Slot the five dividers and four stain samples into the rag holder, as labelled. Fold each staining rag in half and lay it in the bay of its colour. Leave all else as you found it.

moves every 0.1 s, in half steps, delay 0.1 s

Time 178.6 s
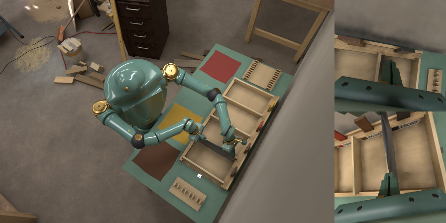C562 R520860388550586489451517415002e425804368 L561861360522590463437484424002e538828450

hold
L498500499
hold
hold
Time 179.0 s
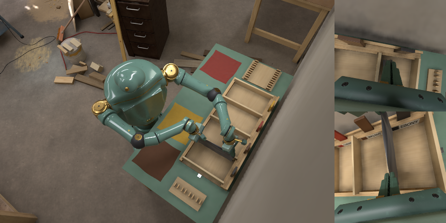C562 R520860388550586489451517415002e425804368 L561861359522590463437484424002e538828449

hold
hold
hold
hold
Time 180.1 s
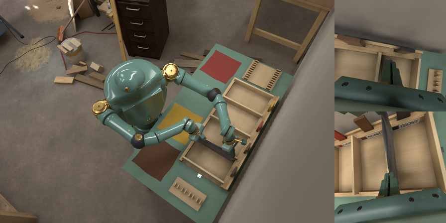C562 R520861388550586489451517415002e425804368 L561862359522590463437484424002e538828449

R496518494 L496518494
R491518490498500499500 L491520490
R486518485497502501500 L486518485
R484518480497502503500 L484518480
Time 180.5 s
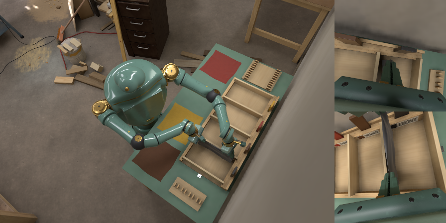C562 R519865385549586488450516415002e424807367 L559866357522590463437484424002e536830448

R482518479497502503500 L484518478
R484518480497502503500 L482516479501500498500
R483516481497502503500 L483516481
R483516481495502502500 L483516481
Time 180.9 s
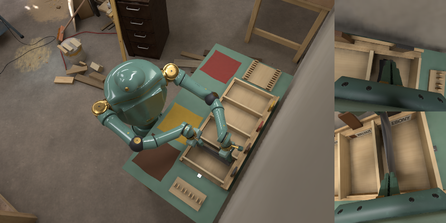C562 R515869381547587485449513415002e422808365 L556870352523590464437485424002e534831443

R484518480495502502500 L486518480
R486518480497502503500 L486518480
R485518482497502503500 L485518482
R485520482495504502500 L485518482
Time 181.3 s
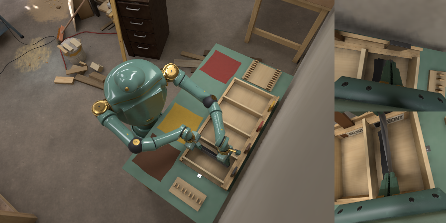C562 R513873377545587482447510416002e421809363 L553874349523590464437485424002e531832440

R485520482495504502500 L485518482501498498500
R485520482497502503500 L486518480
R485520482497502503500 L485520482
R485520482495502502500 L487520483500500500500
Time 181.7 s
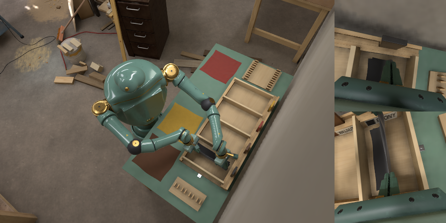C562 R509878372543588478445506417002e419811362 L550879344524590465438486423002e527834435

R487520483495502502500e497502497 L486520485
R486522485497502503500 L488520485
R488524485497504501500 L488524485
R488524485497504501500 L488524485501500498500
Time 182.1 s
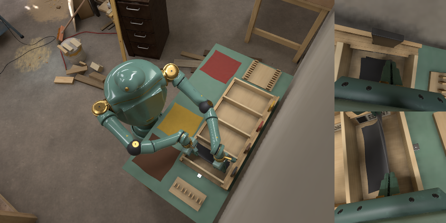C562 R507883369541588475443503418002e418813361 L547884341524591465438486423002e523835432

R488522485497502503500 L486522485
R488520485 L488520485
R489518490497502501500 L491518489500500500500
R492514493497502501500 L494512492
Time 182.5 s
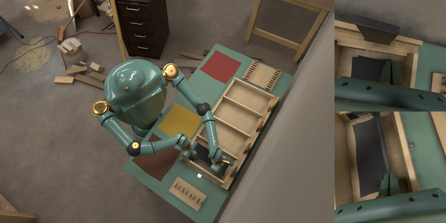C562 R504888365539588473442500418002e417815360 L545889337525591465438487423002e519835428

R495508496 L493506495
L496504499
R498500499
hold
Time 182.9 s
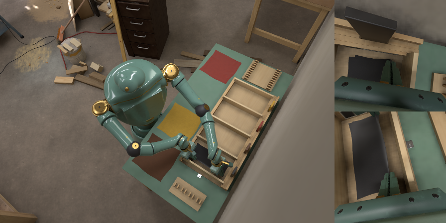C562 R504889365539588472442500419002e417816360 L544890337525591465438487423002e518835427

hold
R500498500500500500510 L500498500500500500510
hold
hold
hold
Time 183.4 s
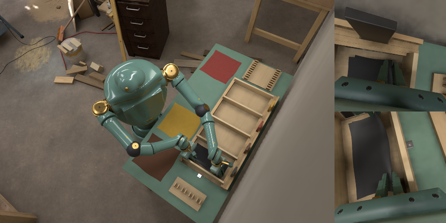C562 R504889365539588472442500419012e417816360 L544890337525591465438487423012e518835427

R499498502500500500512 L499498502500500500512
hold
hold
hold
R497490501 L497490501
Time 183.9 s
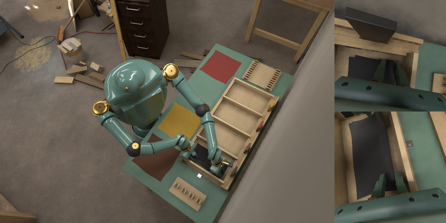C562 R504889365539588472442500419024e417816360 L544890337525591466438488423024e518835427

R497480503 L497480501
R494468504 L495468502
R494460506500500500507 L494458506500500500506
R492448510 L492448512
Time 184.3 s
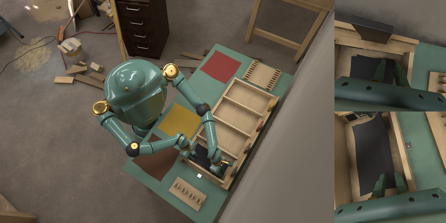C562 R503883365539588472442500418026e416812359 L543884337525591465438487423030e520834428

R490442516500500500510 L490442516500500500506
R488448521e497456497 L488450521
R484460526500500500504 L484460526503498499503
R483472532 L483472532505496498500
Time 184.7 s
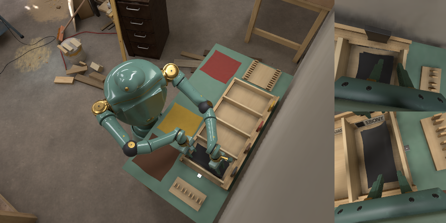C562 R501873369539587472442500418040e415805358 L541874341525590465438488423039e524833431

R479480535499500502503 L479482535508496496504
R474486538 L475486540508498496500
R472488545500500500504 L469486546508498496503e519502524
R467488552 L465488551508496496500
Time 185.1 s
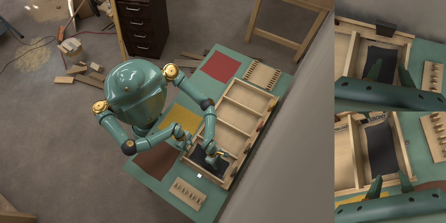C562 R495869378539587472442499418047e414799357 L536869350529591470439493421046e528834437

R465490553 L465492553508496496500
R465494551 L465496551508496496500
R467496548499500502503 L466498550505496498504
R474498540 L472500539505498498500
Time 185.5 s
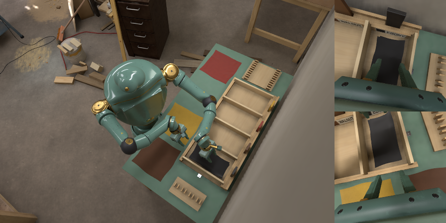C562 R488867389539587471442499418050e415795359 L528868361532591475441498419050e531835442

R482498528502500501500 L480500527
R491500514 L488500515
R496500505
hold
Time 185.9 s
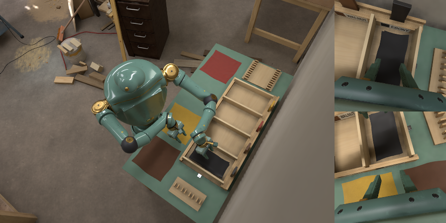C562 R485867393539588472442500418050e415794359 L526868364533591476441500419050e532835443

hold
hold
hold
L498498499
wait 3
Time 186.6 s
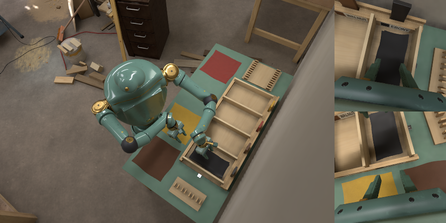C562 R485867392539588472442500418050e415794359 L526868364533591476441500419050e532835443

B499498500
B497492500
B493483500
B490474501
B487467501
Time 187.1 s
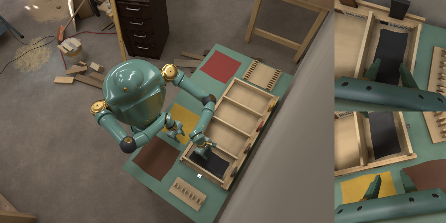C562 R480867392539588472442499418050e408794358 L521868363533592476441500419050e525835442

B484460501
B481455501
B480451501
B479448501
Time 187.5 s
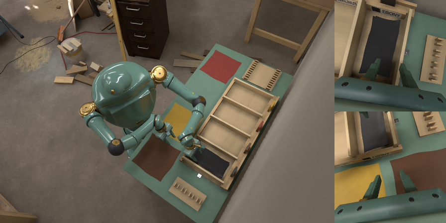C562 R461867389539588472443500418050e389794355 L502868361533591476442500419050e505835439

B479448501
B479450501
B480453501
B482456501
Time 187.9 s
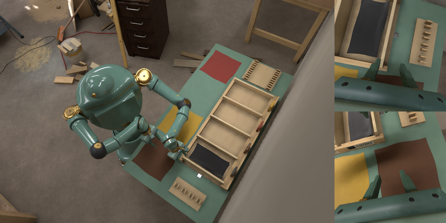C562 R438867386539588472443500418050e366794352 L478868358533591477442500419050e482835436

B485462501
B488470501
B491478501
B495488500
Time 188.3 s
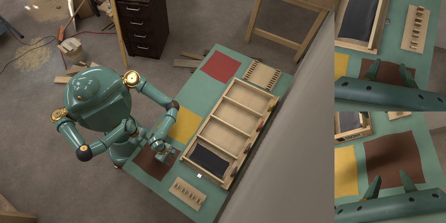C562 R422867383539588472443500418050e352794349 L463868355533591477442500418050e468835434

hold
hold
hold
hold
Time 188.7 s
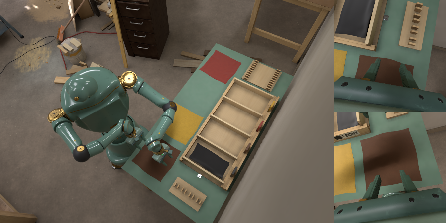C562 R420867383539588472443500418050e351794349 L461868355533591477442500418050e466835434

R497510503 L497510501
R499526504 L497526503
R500542506500502500500 L495540502500502500500
R498550506 L493550502
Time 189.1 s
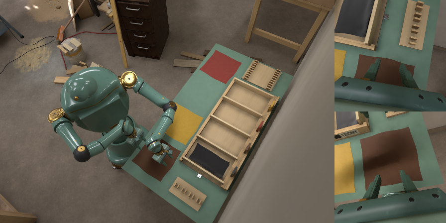C562 R420870384539588472443499418050e351796350 L461871355533591477442500418050e466836435

R498554506500502500500 L495554502500502500500
R499556504 L497556503500504500500
R497556503 L499556502
R497554501 L500554500
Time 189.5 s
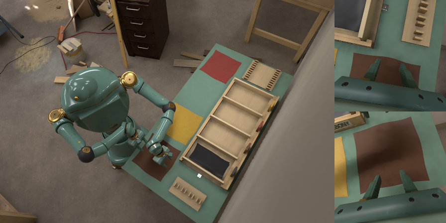C562 R420883385539588472442500419050e354807351 L460884356532592476440500420050e464843437

R497544501 L498544499
R499532502 L499532502
R499516502 L499514502
hold
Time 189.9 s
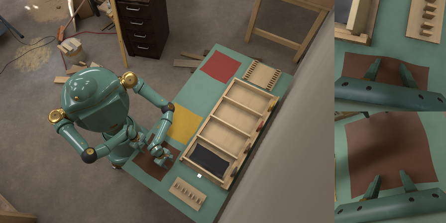C562 R420892385539588472442500419050e354812352 L460893356532592476440500420050e462846438

hold
hold
R502500501 L500502500500498500500
R503504503501502498500 L502506501500496500500
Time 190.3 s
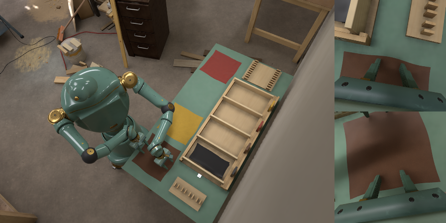C562 R420892385539588472442500419050e354812352 L460893356532591476441500419050e462846438

R503510503 L502510501
R502510501 L500512500
R501508498 L501510498498500499500
R501506498 L501506498
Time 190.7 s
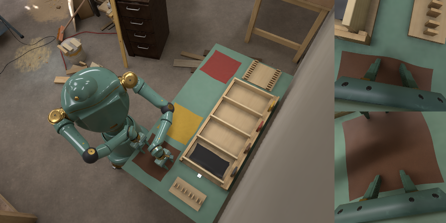C562 R421894385539588472441500419050e355814352 L460895356533591476442500419051e462847438

R501506498
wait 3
R500504500
hold
hold
R501506498
hold
hold
R501504498500500500495 L501504498500500500495
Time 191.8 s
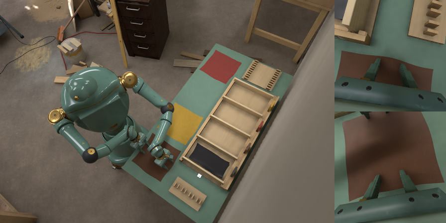C562 R421894385539587471441500419050e355814353 L460895356533591476442500419051e461847438

hold
hold
L500504500499500502497
hold
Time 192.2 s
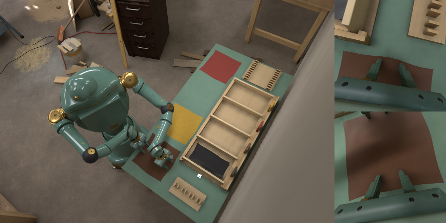C562 R421894385539587471441500419045e355814353 L460895356534591476442500419043e461847438

L500506500
R500506500500500500495 L501506498500500500497
hold
L500504500
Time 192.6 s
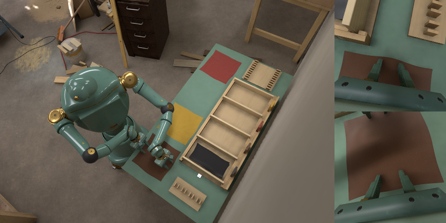C562 R421894385540587471441500419041e355814353 L460895356533591476442500419041e461847438

hold
R501504498502500501494 L500506500500500500495
hold
L501506498499500502497
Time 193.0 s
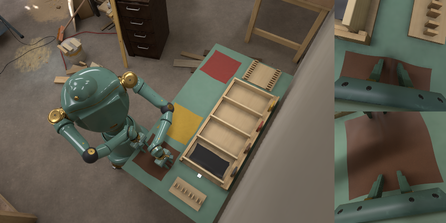C562 R421894385540587472441500419035e354814352 L460895356534591476442500419036e461847438

hold
R500506500500500500495 L500504500500500500497
hold
L501506498500500500497
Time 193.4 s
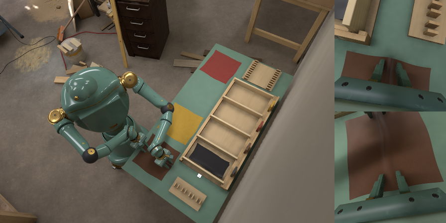C562 R421894385540587471441500419030e354814352 L460895356534591476442500418031e461847438

R500504500
R500504500500500500495 L500504500499500502497
hold
R500506500502500501497 L500506500500500500497
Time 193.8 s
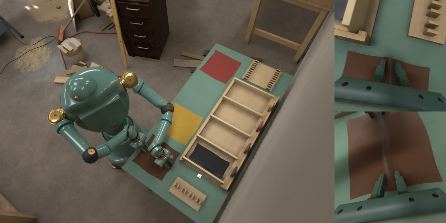C562 R421894385540587471441500419026e355814352 L460895356533591476442500418026e461847438

hold
R500506500500500500497 L500504500502500501497
R500504500
L501506498499502502497
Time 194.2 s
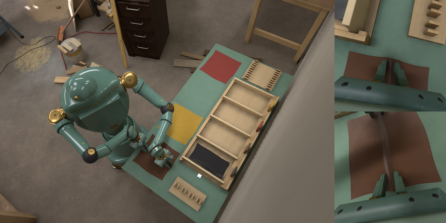C562 R421894385540587471441500419021e354814352 L460895356534591477442500418021e461847438

R500506500
R500506500501500503494 L500506500500500500497
L500504500
L500506500500500500497
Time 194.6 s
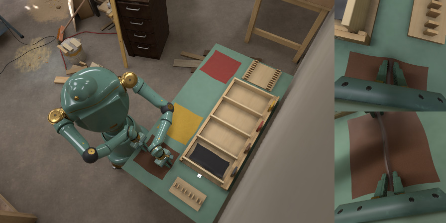C562 R421894385539587471441500419015e355814353 L460895356533591476442500419016e461847438

hold
R500504500500500500495 L500506500500500500496
hold
R500506500
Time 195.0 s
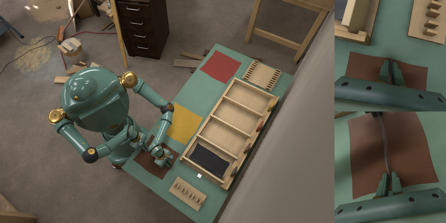C562 R421894385540587471441500419011e355814353 L460895355534591476442500419010e461847438

hold
R500506500502500501497 L500504500501500503497
L500506500
R498504499500500500497
hold
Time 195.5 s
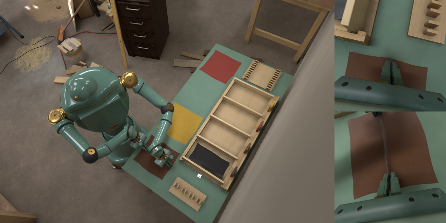C562 R421894385540587471441500419002e354814352 L460895355533591476442500419005e461847438

R500506500 L502506501500500500495
hold
hold
hold
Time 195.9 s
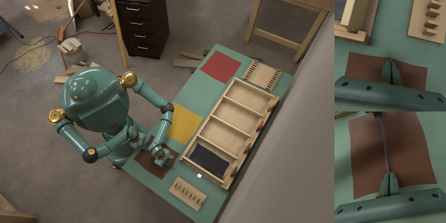C562 R421894385540587471441500419002e355814353 L460895355533591476442499419002e461847438

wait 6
R500500500 L502500501
R500494500 L502494501
R500484500 L501484503
R497474501 L499474502
R497468501 L497468501
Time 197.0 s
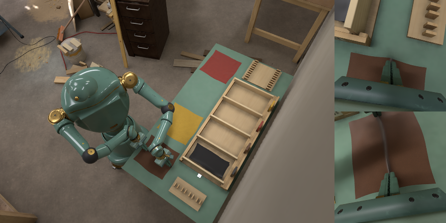C562 R421891385540587471441500419002e354812352 L460892356533591476442500419002e462846438

R500466500 L500466500
R500466500 L500464500
R500464500 L500464500
R499464502 L499464502
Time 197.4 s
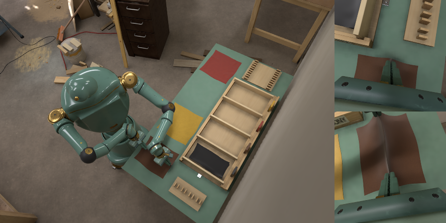C562 R421884385540587471441500419002e354807351 L460885355533591476442500419002e463843437

R500464500 L499464502
R500466500 L500464500
R500466500 L500466500
R499464502 L500466500
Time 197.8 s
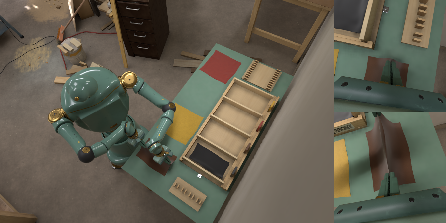C562 R421876385540587471441500419002e353802350 L460877355533591476442500419002e465840436

R499464502 L499464502
R500466500 L499464502
R500464500 L498464499
R497464501 L498466499
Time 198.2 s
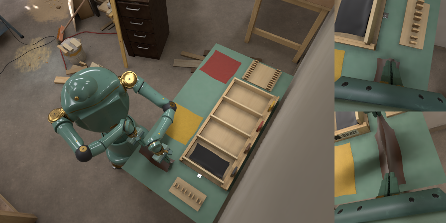C562 R421869385540587471441500419002e352798350 L460870356533591476442500419002e466837435

R500464500 L500464500
R500466500 L499464502
R500464500 L499464502
R499464502 L497464501
